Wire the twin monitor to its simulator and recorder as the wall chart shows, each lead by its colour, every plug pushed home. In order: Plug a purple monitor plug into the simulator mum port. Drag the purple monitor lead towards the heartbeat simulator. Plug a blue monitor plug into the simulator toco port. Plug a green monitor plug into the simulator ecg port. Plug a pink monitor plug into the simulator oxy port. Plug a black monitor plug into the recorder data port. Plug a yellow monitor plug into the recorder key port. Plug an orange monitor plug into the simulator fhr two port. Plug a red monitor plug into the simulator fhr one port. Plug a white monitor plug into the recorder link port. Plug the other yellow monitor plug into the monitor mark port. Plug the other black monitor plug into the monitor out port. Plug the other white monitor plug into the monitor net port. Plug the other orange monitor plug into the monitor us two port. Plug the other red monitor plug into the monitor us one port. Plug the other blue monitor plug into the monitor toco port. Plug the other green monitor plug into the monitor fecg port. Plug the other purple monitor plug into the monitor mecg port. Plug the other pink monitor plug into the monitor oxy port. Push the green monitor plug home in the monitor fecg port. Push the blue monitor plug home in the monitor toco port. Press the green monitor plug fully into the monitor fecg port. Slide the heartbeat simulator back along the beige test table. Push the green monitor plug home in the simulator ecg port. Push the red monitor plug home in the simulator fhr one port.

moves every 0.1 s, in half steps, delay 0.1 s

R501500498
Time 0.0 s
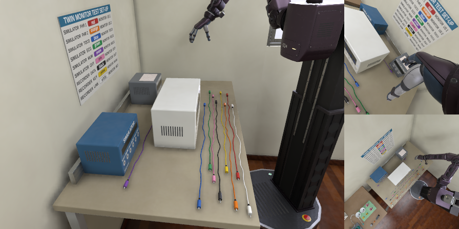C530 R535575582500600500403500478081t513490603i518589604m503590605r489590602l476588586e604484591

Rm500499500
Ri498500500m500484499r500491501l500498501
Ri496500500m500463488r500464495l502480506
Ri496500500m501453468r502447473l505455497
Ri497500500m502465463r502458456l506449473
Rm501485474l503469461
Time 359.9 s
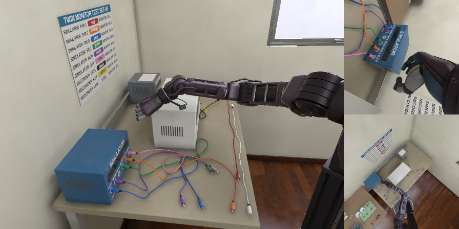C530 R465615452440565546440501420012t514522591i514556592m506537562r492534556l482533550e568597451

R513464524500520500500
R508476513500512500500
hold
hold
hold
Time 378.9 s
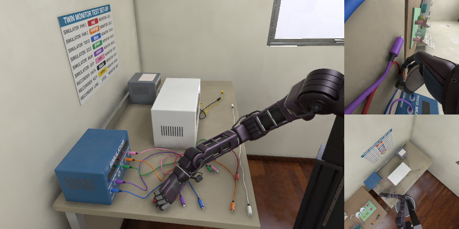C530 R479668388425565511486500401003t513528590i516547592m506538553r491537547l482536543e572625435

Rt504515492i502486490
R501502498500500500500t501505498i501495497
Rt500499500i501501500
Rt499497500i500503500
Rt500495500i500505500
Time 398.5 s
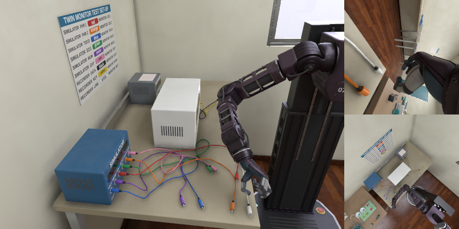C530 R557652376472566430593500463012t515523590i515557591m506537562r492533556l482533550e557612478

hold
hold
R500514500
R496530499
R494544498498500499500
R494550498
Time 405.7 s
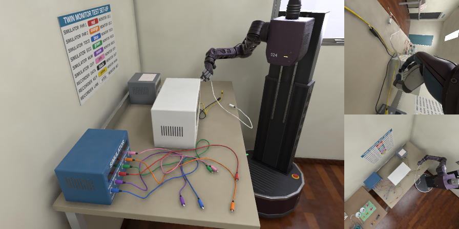C530 R540639594432567470538497408003t518528591i516548592m506538552r491536547l482535542e619611654

hold
hold
hold
hold
hold
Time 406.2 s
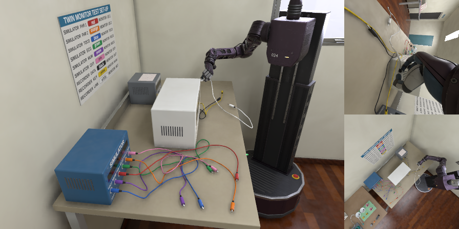C530 R540639593432567470538497408003t519528591i516548592m506538552r491536547l482535542e619611654

hold
Rt499510495
hold
R498500499
R484504498500504500500
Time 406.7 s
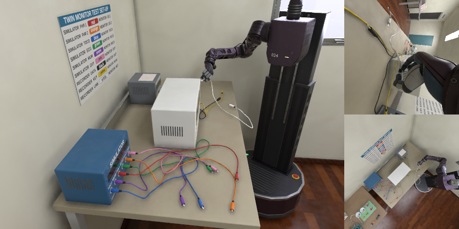C530 R540639593432567470538497408003t518528591i516548592m506538552r491536547l482535542e619611654

R466508500500510500500
R446512503500518500500
R428514508500524500500
R411520508498528499500t499511494i501490494
R395522509500532500500t499513493i502488492
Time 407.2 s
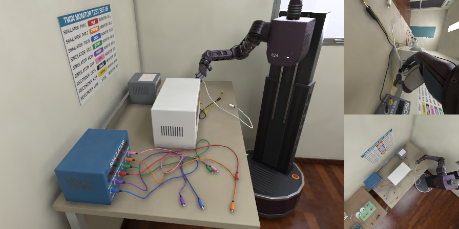C530 R524643595429567480523496403003t518528591i515548592m506538552r491536547l482535542e609614651

R387524511500536500500t499515491i503486491
R381526512500538500500t500517490i504485490
R384526511500536500500t500519488i504483488
R394526511500532500500t500521487i504481486
R413528509499524502500
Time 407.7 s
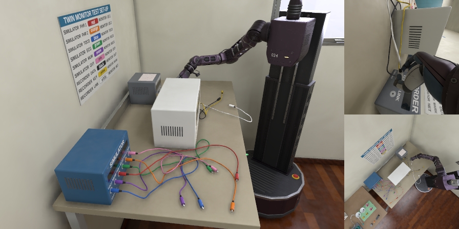C530 R495650599427568502493495400003t518528591i515548592m506538552r491536547l482535542e589618643

R431532507499516502500
R454532506i504481486
R470526504
R486516500
Rt500517490i504484489r500500499
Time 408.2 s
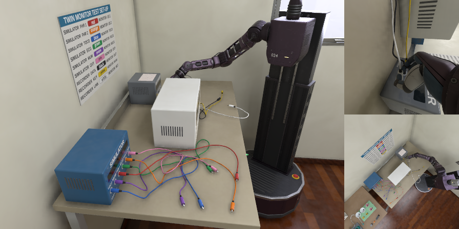C530 R483657601427568507486494401003t517528591i515549592m506538552r491536547l482535542e581620636

R501500498t499512493i503488492
Rt498510494i502490494
hold
R497498500t499510495
R493496503501498498500
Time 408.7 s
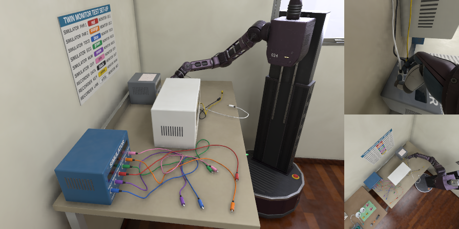C530 R483657601426567507486494401003t515528591i515549592m506538552r491536546l482535542e580620635

R490494503
R490496503
R490498500
R491498496
R490498493
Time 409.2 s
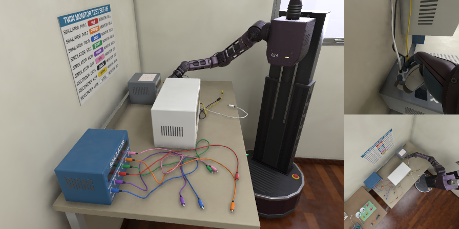C530 R480657601427568506487495401003t515528591i515549592m506538552r491536546l482535542e578619634

R489500495
R491500499
R492498501t500511494i503489493
R490498503t500513493i503487492
R488498504t500515492i503486491
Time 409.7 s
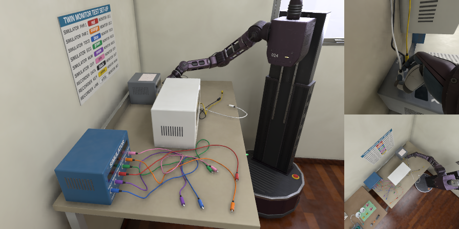C530 R478657601427568506487495401003t516528590i515549592m506538552r491536546l482535542e575618633

Rt500517490i503484489
R494498501502500501500t501519489i504482487
Rt501521488i504481486
hold
hold
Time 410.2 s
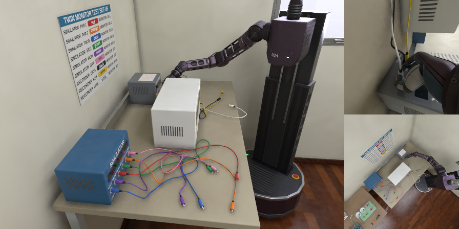C530 R477657602427568506487495401003t516528591i516549592m506538552r491536546l482535542e575618632

R494500501500502500500
R492500501
R490500500
R489500502499502502500
R488500504488502504500
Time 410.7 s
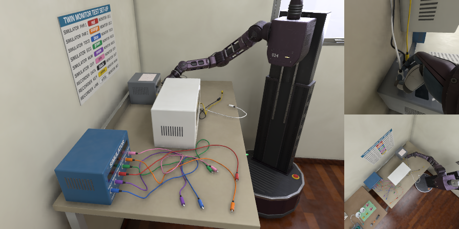C530 R477657602427568507486495401003t516528591i515549592m506538552r491536546l482535542e574618632

R488500504474502506500
R488500504465502505500
R487500505464502506500
R488500504464502506500
R490500503467500506500
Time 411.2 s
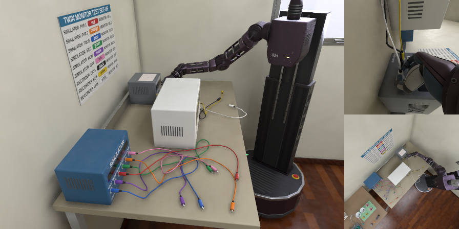C530 R476657602424564488486467407003t516528591i516549592m506538552r491536546l482535542e575623625

R489500502490500503500
R487498501517502500500
R487498501532502496500
R487498501535502495500
R484500501538502495500
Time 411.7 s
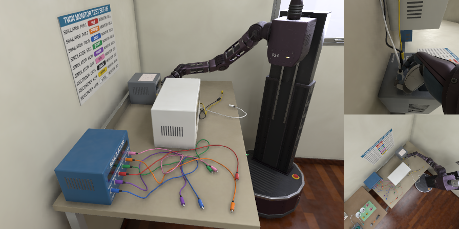C530 R475657602425566495486478403003t517528591i516548591m506538552r491536546l482535542e574621628

R484500501533502494500
R485500504511500498500t498521487i504482488
R487500505486500502500t500521487i504482489
R488500504493502503500
R487500501516502499500
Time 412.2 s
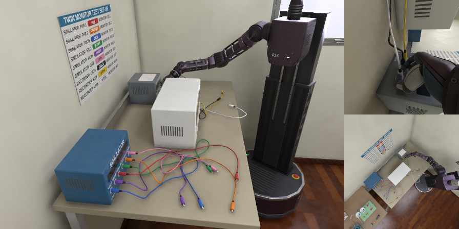C530 R475657602426567501486486402003t518527591i515548590m506538552r491536546l482535542e573619630

R490500500521500498500
R494500498
R498502499
R501502498500502500500
hold
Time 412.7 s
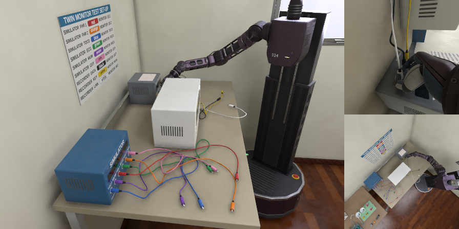C530 R475657602427568507486495401003t519528591i515548591m506538552r491536546l482535542e573616633

R500502497
hold
hold
R500502500t498513493i502489494
R502502501t500501500i500499500
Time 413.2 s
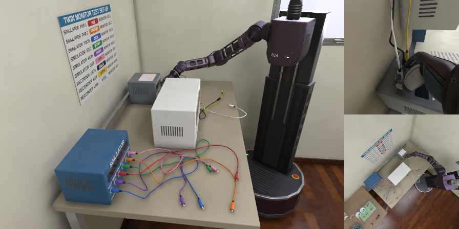C530 R475657602427568507486495401003t519528591i516548591m506538552r491536546l482535542e573616633

Rt500498500i499502500
R500500500t501495500i499504499
R501488498t500495500i499504499
R504472498t500497500
R512458496t498500500i499502501m500499503r500500501l500499501e508488520
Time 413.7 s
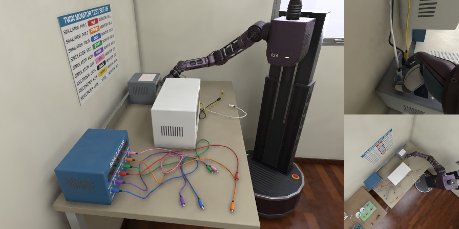C530 R475655602427568508485495401010t519523591i515553590m506538552r491536546l482535542e573615634

R521452495t497501500i500502501m500499505r500498505l500498504
R525458496t497501500r500499504l500499503
R522468496t498501499m500500505r500499506l501499505
R513482495t498500499m500500505r500499504
Rr500499504l501499503
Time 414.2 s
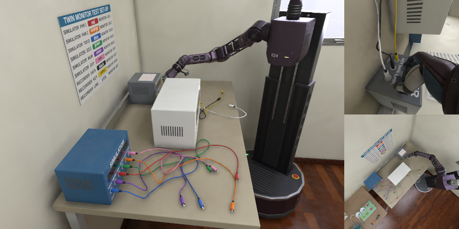C530 R480646602427568508485495401009t516524590i515554591m506537560r492534553l482533548e577612640

Rt499500500m499500503
Rl500500501
R504498498t500499500i500502500m500500501l500500501
R514492500
R528486502
R541480505
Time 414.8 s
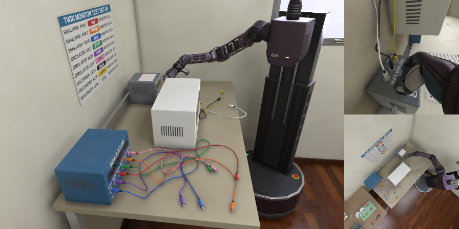C530 R481645602427568507485495401011t515523590i515556591m505537563r492534555l482533550e579612642

R548474505
R549474503
R545476502
R538482502
R528486502
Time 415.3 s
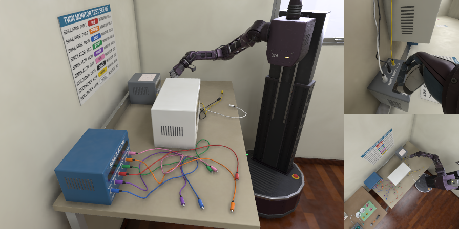C530 R493639603427568508485495401011t515523590i515556591m505537563r492534555l482533550e589612647

R514492500
hold
hold
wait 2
R501498496
R500492490498498503500
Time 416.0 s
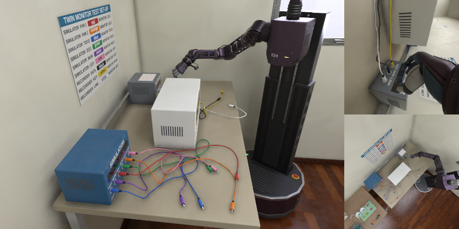C530 R495637604427568507485495401011t515523590i515556591m505537563r492534555l482533550e590612648

R497482480493494510500
R493468468487490518500e496498499
R487452459483488524500e494498498
R485438452478488531500e491500496
R482422453473490538500e490504493
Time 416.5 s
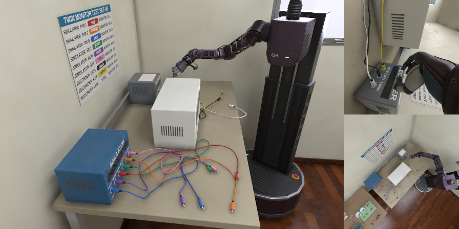C530 R493629597418557496494484402011t515523590i515556591m505537563r492534555l482533550e589612647

R480408459470494542500e490504493
R478400469466502545500e490506490
R477396484466512545500e489508487
R474400501467522540500e488510486
R472412519468532534500e487512484
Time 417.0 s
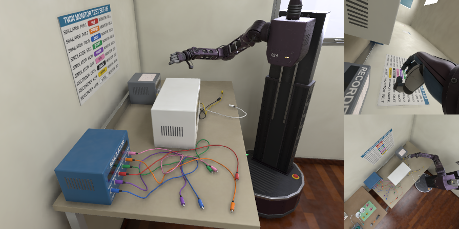C530 R487604589403521486503457410011t515523590i515556591m505537563r492534555l482533550e586612646

R468430534472540522500e487512484
R468454546477546508500e487510484
R470482550483548496500e486508485
R476510544492546480500e486508485
R483534534499538467500e486506485
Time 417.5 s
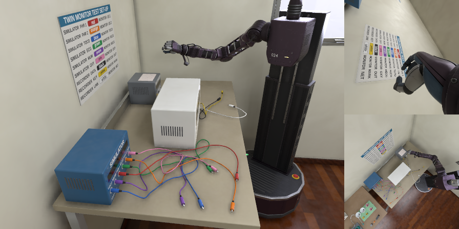C530 R478591601403512520477439424011t515523590i515556591m505537563r492534555l482533550e582614642

R492554521507528456500e486504488
R503566507513518450500e488504489
R514570490518506447500e487502491
R522568479518496447500e487500491
R530564472519488449500e487498494
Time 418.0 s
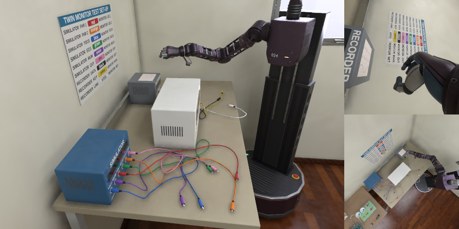C530 R479608604420545540443464426011t515523590i515556591m505537563r492534555l482533550e579615639

R534554470520482455500e489498495
R535544468518478461500e491498496
R532534472514478470500e493498495
R526524477509482477500e495498497
R518514486506488485500e497498498
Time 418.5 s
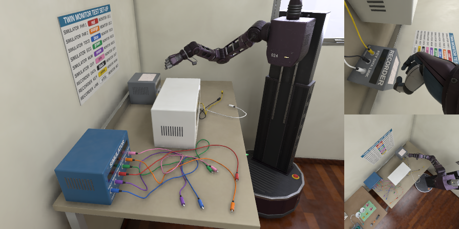C530 R487621597432564536450495414011t515523590i515556591m505537563r492534555l482533550e578615638

R509506491503494492500e496498499
R503502495e497500500
Re499500502
hold
hold
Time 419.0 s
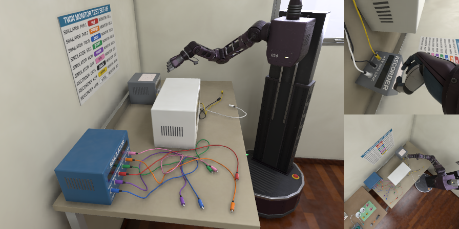C530 R489622596434567535453500412011t515523590i515556591m505537563r492534555l482533550e577615638

B500501499
B502505494
B504512487
B507520479
B509526472
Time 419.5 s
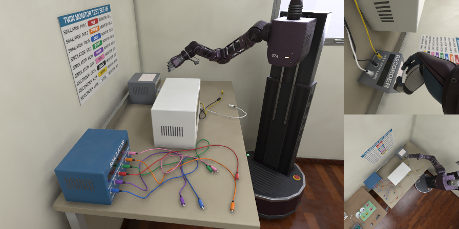C530 R492622598436567537450500413011t515523590i515556591m505537563r492534555l482533550e582615636

B512532465
B514538458
B516543452
B519549446
B521554441
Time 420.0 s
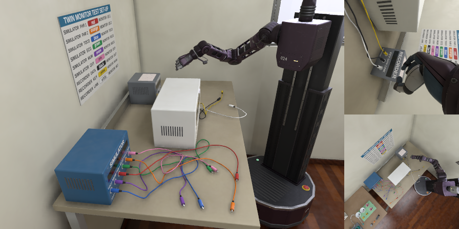C530 R507622604442567547437499422011t515523590i515556591m505537563r492534555l482533550e601615627

B522557436
B524560432
B526563430
B527567426
B527568424
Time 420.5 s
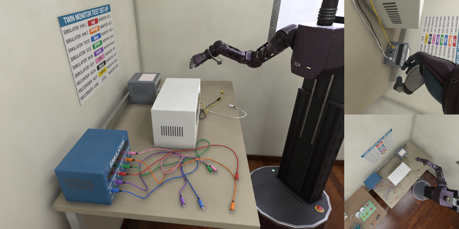C530 R531622607456567559420499441011t515523590i515556591m505537563r492534555l482533550e629615607

B528569423
B529569422
B528568424
B528568424
B527566426
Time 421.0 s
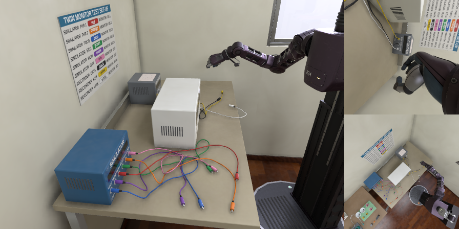C530 R559622604474567570406499465011t515523590i515556591m505537563r492534555l482533550e653615577

B526564428
B524561432
B522557437
B521553441
B519549446
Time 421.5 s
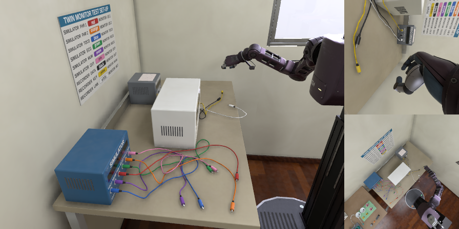C530 R582622596492567574401499489011t515523590i515556591m505537563r492534555l482533550e666615547

B516544451
B514538458
B512532465
B509526472
B506519479
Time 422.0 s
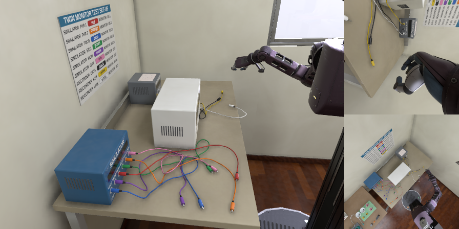C530 R594622588503567574400500504011t515523590i515556591m505537563r492534555l482533550e670615527

B505513485
hold
hold
hold
hold
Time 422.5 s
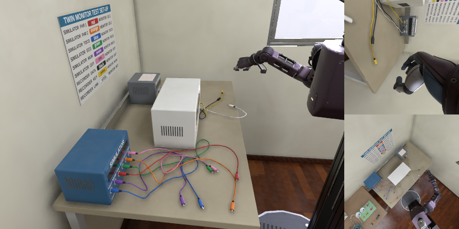C530 R596622587505567574400500507011t515523590i515556591m505537563r492534555l482533550e671615523

hold
hold
hold
hold
R491510509
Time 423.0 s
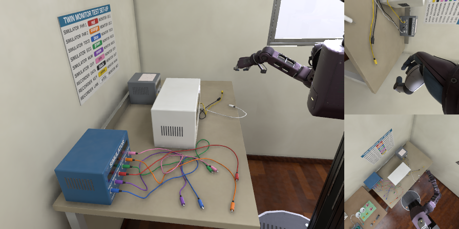C530 R596622587505567574400500507011t515523590i515556591m505537563r492534555l482533550e671615523

R483522517500502500500
R470536528501504498500
R465546536503506500500
R458558546502508501500
R451566551502508501500
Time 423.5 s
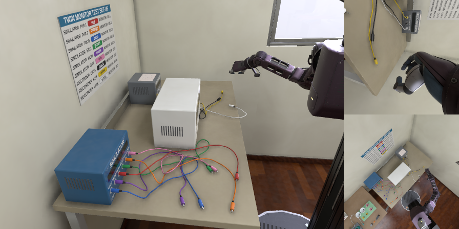C530 R589632595508567574401500511011t515523590i515556591m505537563r492534555l482533550e662617526

R450568553503506500500
R451566551503506500500
R460556543500506500500
R466546535502506501500
R474534526
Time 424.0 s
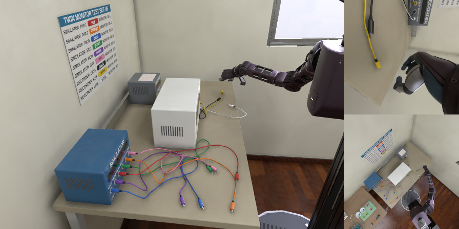C530 R578648608513566574401500517011t515523590i515556591m505537563r492534555l482533550e644619527

R481524516502502501500
R490512507
hold
hold
hold
hold
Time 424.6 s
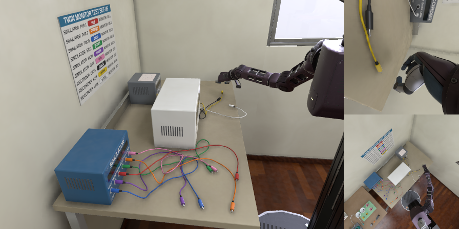C530 R575651610513566574402500518011t515523590i515556591m505537563r492534555l482533550e639618528

hold
R502498497
hold
R501498498
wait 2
R501514496501498498500
R499530494501496498500
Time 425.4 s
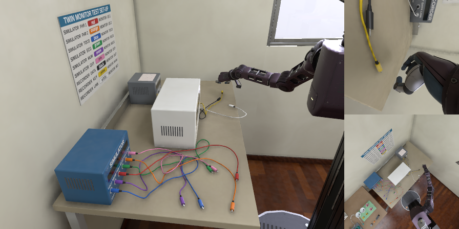C530 R575652610513566574402500518011t515523590i515556591m505537563r492534555l482533550e639619527

R499546492500494500500
R499552492500494500500
R499550492500494500500
R499542494500496500500
R500532497
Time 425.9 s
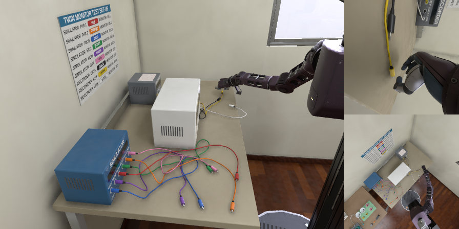C530 R575664609510565575401500513011t515523590i515556591m505537563r492534555l482533550e637620526

R500526497
R500514497
hold
Ri499500500
Rt500499501
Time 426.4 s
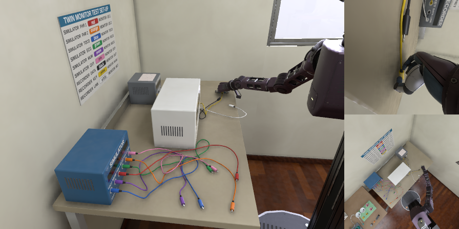C530 R575668609510565575401500513011t514523590i514556591m505537563r492534555l482533550e636620526

Rt500504501i500495501
hold
R501500498t501504500i501495500
Ri501494500
Ri501494500
Rt500502500
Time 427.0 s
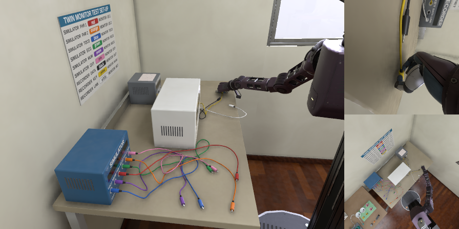C530 R575668609509565575401500513004t514527591i515550592m505537563r492534555l482533550e636620526

Rt500502498i500496497m500500499
Rt501510494i502490493m500500497r500500498l500500498
Rt502517490i504484488
Rt503518489i504483488m500500497r500500497l501500498
R501496498t503520489i504481488m500500497l501501498
